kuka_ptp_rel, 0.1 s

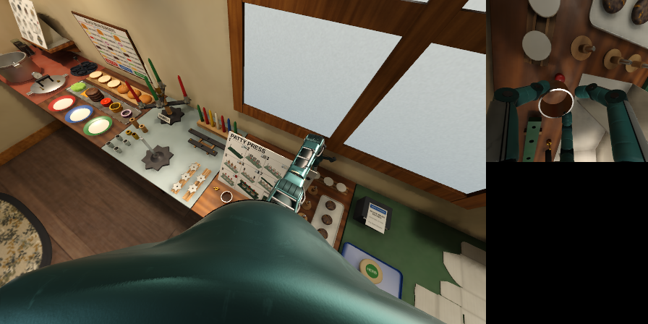R joints 24 36 58 -14 -68 -168, 533 -240 86, -23 1 -97, -78 60 19, 52, tips 0 -40 152, 20 12 148, -34 20 152. Torso joints 779. Base. Camera 97 12 838, 50 9 -86, 17 -99 0

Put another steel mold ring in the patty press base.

PTP_REL {A1 2.08, A2 -2.40, A3 5.97, A4 0.06, A5 -2.65, A6 -0.31}
GRIP(37.4)
SET_thumb({thumb_x 0.0, thumb_y -1.2, thumb_z 1.0})
SET_index({index_x 1.4, index_y 0.2, index_z 1.1})
SET_middle({middle_x -1.5, middle_y 0.7, middle_z 1.1})
